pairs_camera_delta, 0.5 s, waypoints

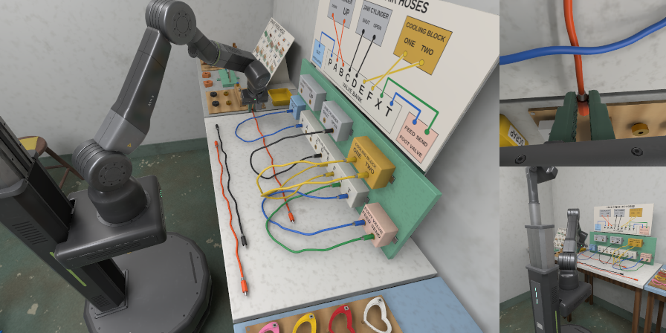R 11 -263 1166, -9 36 93, -98 15 -15, 12. Base. Camera 1439, 0 -74 -68

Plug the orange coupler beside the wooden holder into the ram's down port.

position x=-150 y=-134 z=-5 rotation rx=+7.0 ry=+0.6 rz=+2.4 grip=-12 | base forward=+0 left=+0 turn_left=+0.0
